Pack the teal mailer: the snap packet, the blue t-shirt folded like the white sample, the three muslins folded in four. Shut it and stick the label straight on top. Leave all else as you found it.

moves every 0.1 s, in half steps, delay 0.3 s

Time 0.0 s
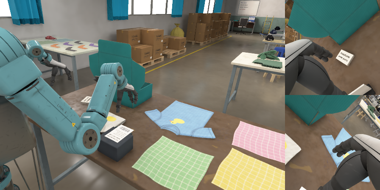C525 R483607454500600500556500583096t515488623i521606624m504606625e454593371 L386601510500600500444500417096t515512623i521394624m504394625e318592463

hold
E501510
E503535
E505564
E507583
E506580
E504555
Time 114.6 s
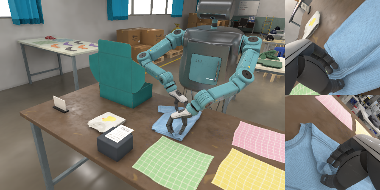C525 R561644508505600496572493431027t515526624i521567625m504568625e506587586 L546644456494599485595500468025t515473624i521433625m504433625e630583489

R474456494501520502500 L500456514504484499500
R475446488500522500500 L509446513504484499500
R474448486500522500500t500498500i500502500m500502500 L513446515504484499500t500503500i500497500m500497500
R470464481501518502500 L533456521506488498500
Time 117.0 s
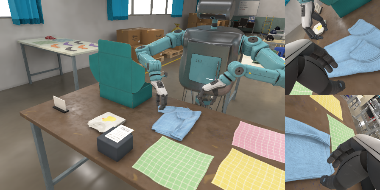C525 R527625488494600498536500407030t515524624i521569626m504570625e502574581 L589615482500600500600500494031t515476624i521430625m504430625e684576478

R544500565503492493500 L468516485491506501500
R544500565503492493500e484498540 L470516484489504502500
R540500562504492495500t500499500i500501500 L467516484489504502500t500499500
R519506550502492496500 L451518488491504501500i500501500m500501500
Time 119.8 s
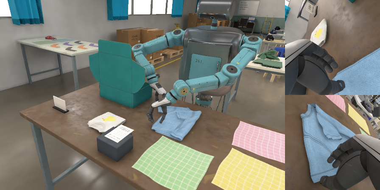C525 R532642527503600497562496421031t515524624i521570626m504570625e495578612 L522642476492597477598503479029t515476624i521431625m504431625e617581498

R500510500 L500512500e495498503
R500506500 Le497498502
Rt501500500m501501500
hold
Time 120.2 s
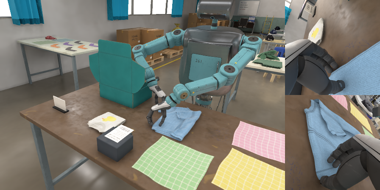C525 R532646527503600497562496421032t515523624i521570626m504570625e496579612 L522646476490597477598505479029t515476624i521431625m504431625e615581499

hold
R502506499t501502500i500498500m500499500 L504506499
R502506496t501508499i500494499m500497500 Lt501494499i500504499m500502499
R504506495t501514497i500491498m500496499 L506506498t502488498i500508498m500504499
R504504495t501516496i500490497m500495498 L506506498t502486497i500510498m500505499
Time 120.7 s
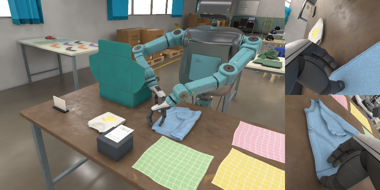C525 R532646527502600497562496421032t515523624i521570625m505570625e496580612 L522646476490597477598505478029t515476624i521431625m504431625e615581500

R505504497t501512497i500492498m500496499 L506504498t502488497m500505499
R503502498m500497500 L504504499t501492498i500505499m500504499
R502502496t500504500i500497500 L504502499t501495499i500504499m500504499
R502502496t500503500i500497500m500498500 L506502498t500499500i500502500m500502500
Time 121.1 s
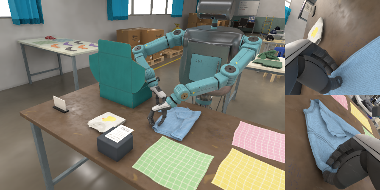C525 R533647526503600497562496421011t516537621i521561623m505565623e496580611 L523647476490597477598505479012t516464622i521440623m504435624e616581498

R502502496t500503499i500496499m500497500 L506502498m500502500
R504502495t500504499m500497500 L506502498t499504502i500499501m500500501
R504500495i499496499m500497500 L506502498t500502502i500500501m500501501
R502500496t500505499 L506502498t500500501i500502500m500501500
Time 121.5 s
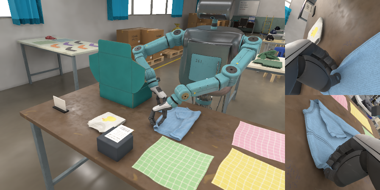C525 R533647526503600497562496421003t516541621i521557623m505561623e496580611 L524647476490597477598505479004t516459621i521442623m504439623e618581497

Rm500498500 Lt500496499i500505499m500503500
Rt501506498i500495499 Lt501494498i500506498m500504499
Rm500498500 Lt501493497i500506498m500504499
Rt501506498 Lt501492497i499506498m500503499
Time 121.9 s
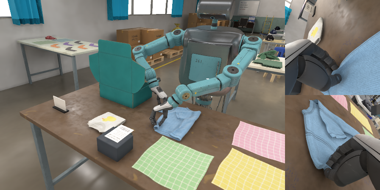C525 R534647525503600497562496421001t516541621i520556623m505558623e497581610 L525647476490597477598505478004t516461622i521442624m504440624e619582496

Rt501507498i500494498m500498500
hold
Lm500502500
R502494499 L501500497
R505474497501496502500t501508497i499493498m500498499 L501494497501502502500i500506498
R510454493502494503500 L502490496i500507498
